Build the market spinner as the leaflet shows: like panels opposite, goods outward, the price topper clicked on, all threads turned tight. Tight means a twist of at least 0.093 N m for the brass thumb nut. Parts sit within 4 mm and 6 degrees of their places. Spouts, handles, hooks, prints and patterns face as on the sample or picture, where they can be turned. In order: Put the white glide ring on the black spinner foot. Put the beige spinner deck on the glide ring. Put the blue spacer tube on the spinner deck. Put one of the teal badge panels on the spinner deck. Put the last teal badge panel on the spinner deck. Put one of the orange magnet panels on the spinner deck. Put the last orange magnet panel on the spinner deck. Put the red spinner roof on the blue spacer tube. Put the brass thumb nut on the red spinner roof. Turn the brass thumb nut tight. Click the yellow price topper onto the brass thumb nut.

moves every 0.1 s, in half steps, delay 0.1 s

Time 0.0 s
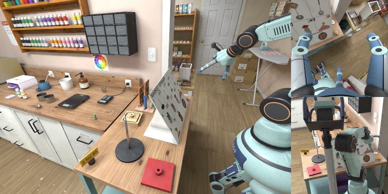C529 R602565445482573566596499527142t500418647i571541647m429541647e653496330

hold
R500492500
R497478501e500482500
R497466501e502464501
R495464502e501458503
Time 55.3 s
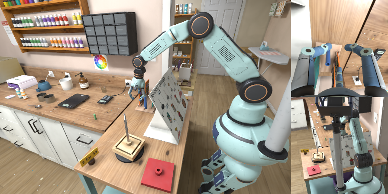C529 R488612454487599505424487564070t500469646i519511645m434538648e566508420

R548506570494510484500t500502501m505497498
R536506550498508490500m507496499
R522504533500506496500m510494500
R508500515m510494500
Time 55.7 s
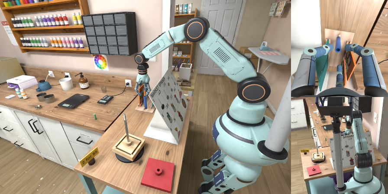C529 R498614469499600500429500570062t500473647i522513646m443533647e566512429

R503500504m510494500
R501500498500500500500m510494500
Rm510494500
Rm510494500
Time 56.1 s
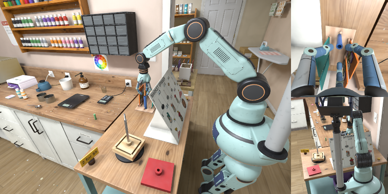C529 R500614471500600500429500571053t500474647i522513646m456525647e566512430

Rm511494500
Rm511494500
Rm511494500
Rt500502500i499499500m502499500
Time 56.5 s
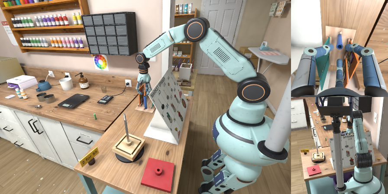C529 R500614471500600500430500571043t500474647i522513646m468518647e566512430

R500502500t500507497i492495497m506496497
R499510502t500502499i499499500m503498499
R499518502t500498500i502502501m505497500
R500530500i505503502
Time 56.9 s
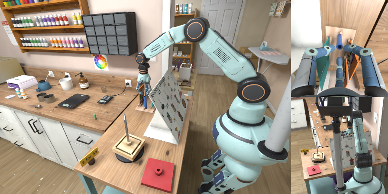C529 R500614471500600500429500571032t500478645i518510645m475514645e566512430

R500536500
R498530499
R500522500
R500512500
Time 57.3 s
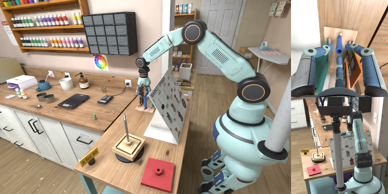C529 R500621471500600500429500571036t500474646i522513647m478513646e564515431

hold
hold
Rt500504501i495497500m504498501
hold
Rt500504500i495497500m504498500
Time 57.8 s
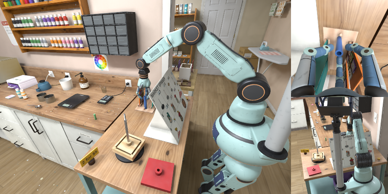C529 R500622471500600500429500571034t500475646i522513647m478512647e564516431

Rt500506500i495497500m506497500
Ri495497500m505497500
Rt500505500i495497500m505497500
Rt500505500i495497500m506497500
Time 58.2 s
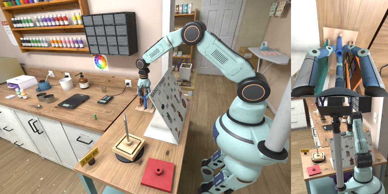C529 R500622471500600500429500571020t500482647i515509647m484509647e564516431

Rt500502499i498499499m503498499
Rt500508496i490494494m510494494
Rt500513493i483490489m517490489
Rt500517491i479488486m521488486
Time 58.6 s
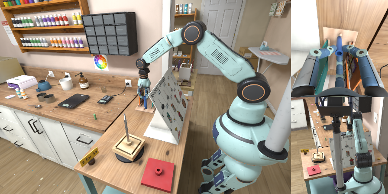C529 R500622471500600500429500571016t500483647i514508647m487508647e564516431

Ri480488487m519488487
hold
hold
R500488500
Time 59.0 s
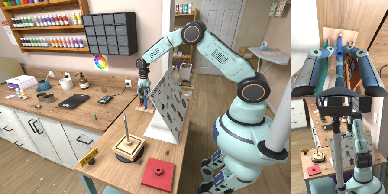C529 R500622471500600500429500571014t500484646i512508646m488508646e564516431

R501474498
R501458498
R498444495
R494428480
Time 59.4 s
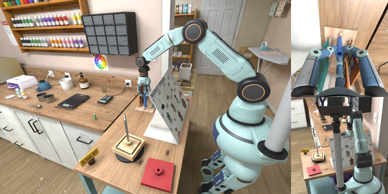C529 R500617471500600500429500571014t500484646i512508646m488508646e565513430

R490420460
R486422442
R484430428
R481440420
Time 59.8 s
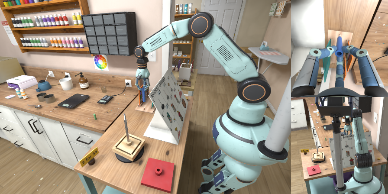C529 R498601463500600500429499571014t500484646i512508646m488508646e569506424

R479444414i482487488m518487488
R478450412
R479454410
R477456409498498499500
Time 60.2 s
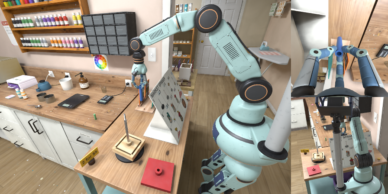C529 R493589444500600501430499571014t500484646i513507646m488508646e572501415

R478456407
R478458407
R476458406
R476460406
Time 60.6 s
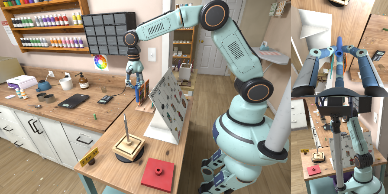C529 R488579424500600500429500570014t500484646i513507646m488508646e572499407

R477462405
R477462405
R476464406
R477466405
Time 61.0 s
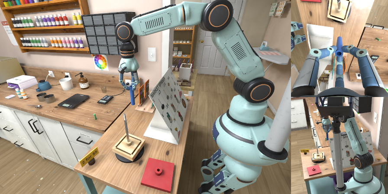C529 R483570404500600500429500570014t500484646i513507646m488508646e570500399

R478470407
R479474414500498500500
R481482429
R488488447
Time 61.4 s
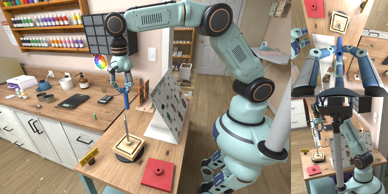C529 R478564384500600501429500570014t500484646i513507646m488508646e565504391

R493492468
R497498488
R499500497
hold
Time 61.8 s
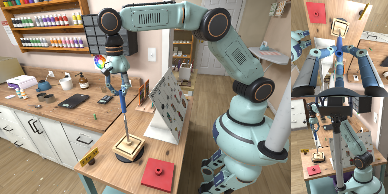C529 R477562376500600501428500570014t500484646i513507646m488508646e562507387

hold
R500502500i482487488m517486488
R497506501498500499500
R497508501
R500510500
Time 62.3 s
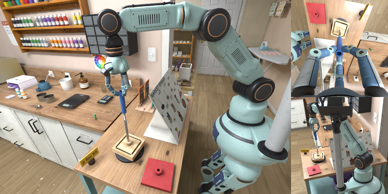C529 R476563376501600500428501570014t500484646i513507646m487507646e562507387

R500510500
R500510500
R500512500
R500512500
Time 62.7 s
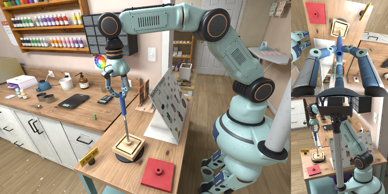C529 R476565376501600500428501570014t500484646i513507646m487507646e562507388

R500510500
R500510500
R500510500
R500512500
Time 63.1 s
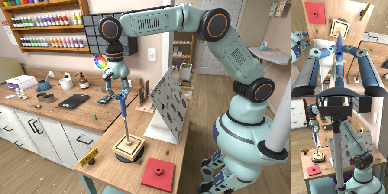C529 R476568376501600500428501570014t500484646i513507646m487507646e562507388

R500510500
R500510500
R502510501
R502512501
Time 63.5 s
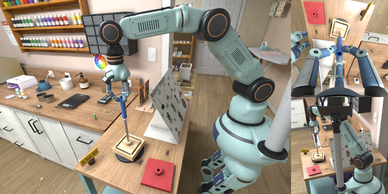C529 R476570376501600500428501570014t500484646i513507646m487507646e562507388

R500510500i483486488
R500510500
R500512500
R500512500
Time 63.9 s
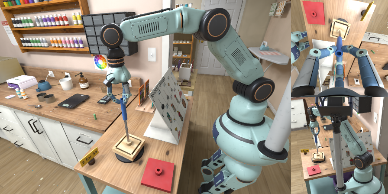C529 R476572376501600500428501570014t500484646i513507646m487507646e562507388

R500510500
R500508500
hold
R500502500
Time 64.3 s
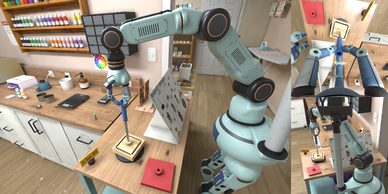C529 R476574376501600500428501570014t500484646i513507646m487507646e562507388

hold
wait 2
R500508500
R500518500
R500536500
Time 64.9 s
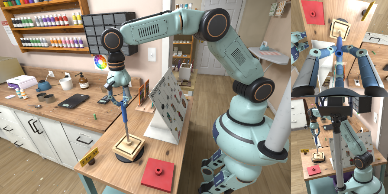C529 R476576376501600500428501570014t500484646i513507646m487507646e562507388

R500550500
R500560500
R500560500
R500564500
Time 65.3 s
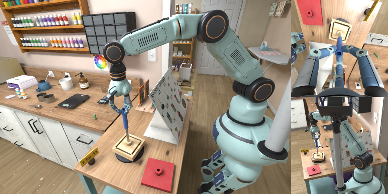C529 R476587376501600500428501570014t500484646i513507646m487507646e561508388

R500562500t500517491m516487489
R501564498
R501562498
R501550498
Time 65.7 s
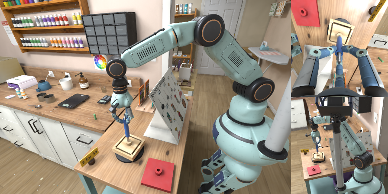C529 R476600376501600500428501570014t500484646i513507646m487507646e558511387

R503536499
R503522499
R501514498
R501506498
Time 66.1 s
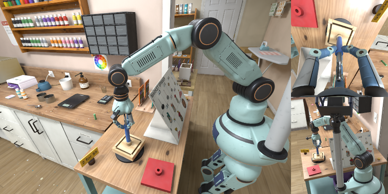C529 R476608376501600500428501570014t500484646i513507646m487507646e557513387

R501502498
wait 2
Rt500509496i491493495m508493495
Rt500499500i499500500m501500500
Rt500498500i502501500m498501500
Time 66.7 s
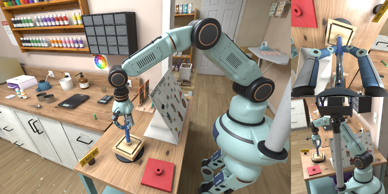C529 R476608376500600500428501570015t500484646i513507646m487507646e556513387

Rt500496500i504501500m497502500
Rt500492500i508504500m492504500
Ri509504500m491504500
Rt500496500i505503500m494503500
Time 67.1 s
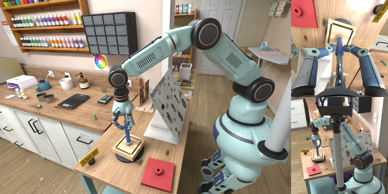C529 R476608376501600500428501570024t500479647i517509647m483510647e556513387

Rm498501500
hold
hold
R500486500
R500470500
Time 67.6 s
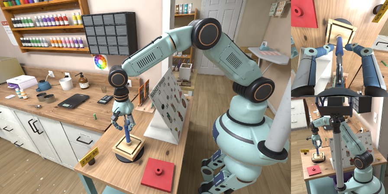C529 R476608376501600500428501570035t500475647i522512647m478512647e556513387

R500454500
R500444500
R500436500
R502436501t500505500i495498500m505498500
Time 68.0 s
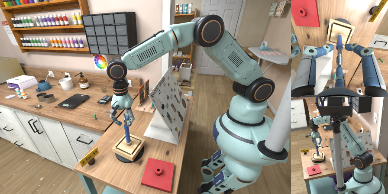C529 R476599376500600499428501570035t500475647i522512647m478512647e559510388

R502436505499500502500t500504499i495497498m505497498
R502438514499500506500t500504500i496498500m504498500
R509448533500498518500t500505498i494496497m507496497
R515462552500496529500t500501501i500500501m500500501
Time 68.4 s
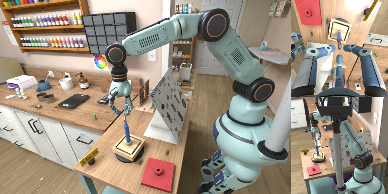C529 R477585377498600499428499570025t500479646i518510646m482510646e563506389

R521476568501494536500t500505498i494497497m506496497
R523492577503494535500t500499501i501501501m499501501
R523504586507492528500i502501501m498501501
R524510598510492520500t500497501
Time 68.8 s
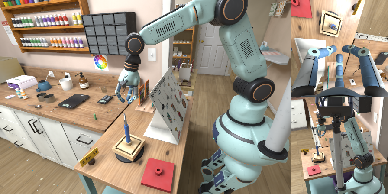C529 R480580391475597499428482567017t500483645i514508644m486508645e579494395

R528516604511492510500
R529520605511492501500
R532524604512492497500
R535526603512492497500
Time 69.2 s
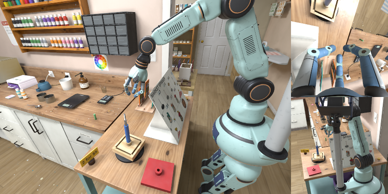C529 R485583413466594504426470560023t500480646i517510646m483510646e587490401

R537528602511492496500
R538528601511492496500
R541528600511492496500
R544528597512492494500
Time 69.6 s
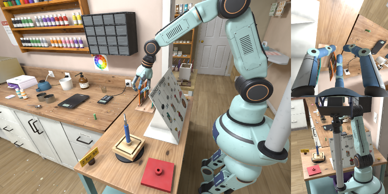C529 R493588436467594509421468553023t500480646i517510646m483510646e588490407

R547528596507492486500
R548528594501492479500
R548530594496490471500
R546528589491490469500
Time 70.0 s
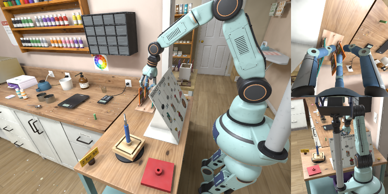C529 R504595457476596511415473546023t500480646i517510646m483510646e587492414

R547526582489490472500
R542522569492492480500
R532516549494494488500
R520510532498496495500
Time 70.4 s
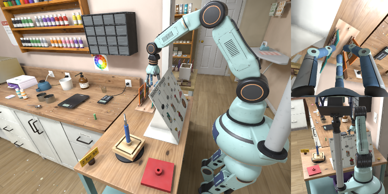C529 R514600474494600503409493541024t500480646i517510646m483510646e581499426

R508504515
hold
hold
R500508500
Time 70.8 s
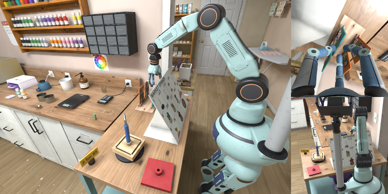C529 R517602478496600501408496539024t500480646i517510646m483510646e580500428

R502518501
R502532501
R500538500
R499532502
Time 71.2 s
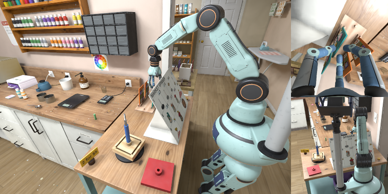C529 R517606478496600502408496539024t500480646i517510646m483510646e579501429

R500522500
R500512500
hold
hold
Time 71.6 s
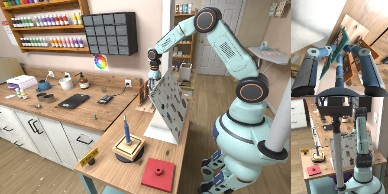C529 R517611478496600502408496539024t500480646i517510646m483510646e578503430

Rt500504500i496498500m504498500
hold
Rt500504500m504498500
Rt500504500i496498500m504498500
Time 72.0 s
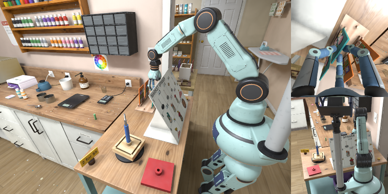C529 R517611478496600502408496539017t500483646i514508646m486508646e578503430

Rt500504500i496498500m504498500
Rt500504500m504498500
Ri496498500m504497500
Rt500499500i498499500m504497500
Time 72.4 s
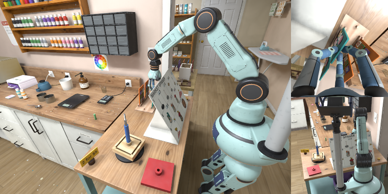C529 R517611478496600502408496539010t500487647i511507647m490507647e578503430

Ri501500500m505496500
Ri501500500m506496499
Rt500506498i495497497m505496496
Rt500512495i487492493m512493491
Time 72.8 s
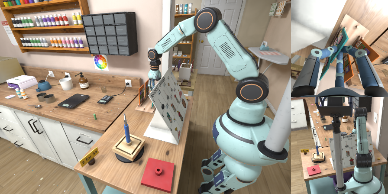C529 R517611478496600502408496539008t500485647i511506647m494504648e578503430

Rt500517491i481489487m517489485
Rt500517491i482489488m518488486
hold
hold
R500486500
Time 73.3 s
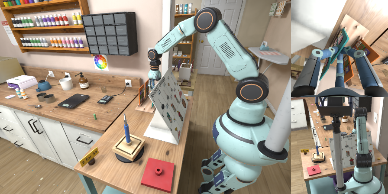C529 R517611478496600502408496539002t500488646i506505645m495504646e578503430

R501470498
R497452492
R491436482500506500500
R473432458499516502500
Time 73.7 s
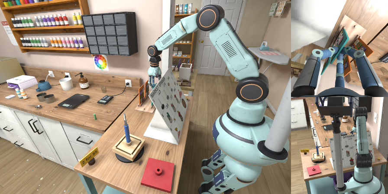C529 R517603477496600502408496540002t500488646i506504645m495504646e580501429

R458440435497526501500
R444454418498532499500
R439470415498534499500
R438480412497534501500
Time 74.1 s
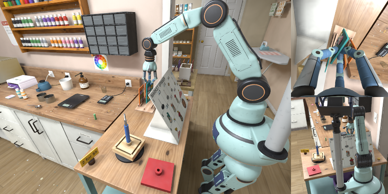C529 R507591463496600502418496557002t500488646i506504645m495504646e580497421

R438484412496536500500
R437488410496536500500
R435494409496536500500
R436496407497538501500
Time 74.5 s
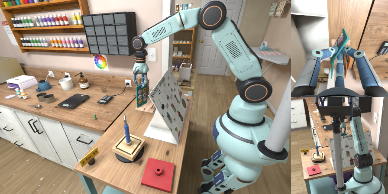C529 R493588443497600501436497577002t500488646i506504645m495504646e575499415

R439496411498538499500
R438498408496538498500
R436500407496538500500
R439502406497538501500
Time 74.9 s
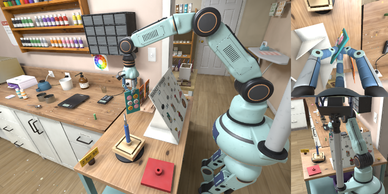C529 R480588423498600500460499592002t500488646i506504645m495504646e566504408

R442502408497538501500
R447502408496538500500
R450504410496536498500
R455506409498538499500
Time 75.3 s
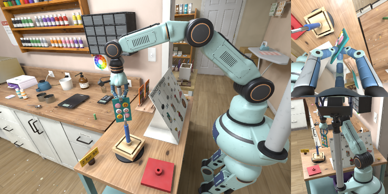C529 R468588403498600499487501599002t500488646i506504645m495504646e556513400

R461510410498538499500
R472512411497538501500
R485514415498538499500m516489488
R502518421498538499500
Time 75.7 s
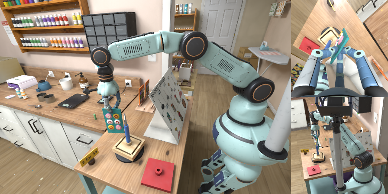C529 R460590384498600498516502599002t500488646i506504645m495504646e549523391

R520526425498538499500
R538530439498536499500
R548532452498532499500
R540526468498522499500
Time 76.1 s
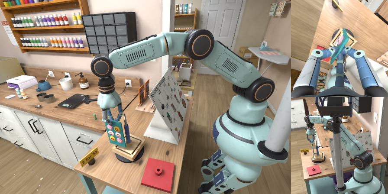C529 R465596369499600498542503591002t500488646i506505645m495505646e550521384

R527518482500514500500
R512510493
R504502497
hold
